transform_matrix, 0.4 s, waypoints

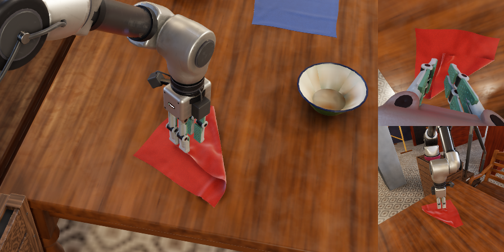R 632 485 822, 0 0 -100, 58 82 0, 28. Camera 797 -333 1789, -13 65 -75, 98 20 1
matrix: -0.816 0.578 -0.002 0.632 0.578 0.816 0.004 0.485 0.004 0.003 -1.000 0.822; gripper: 0.028

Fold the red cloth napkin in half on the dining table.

matrix: -0.842 0.539 -0.009 0.624 0.539 0.842 0.010 0.493 0.013 0.003 -1.000 0.782
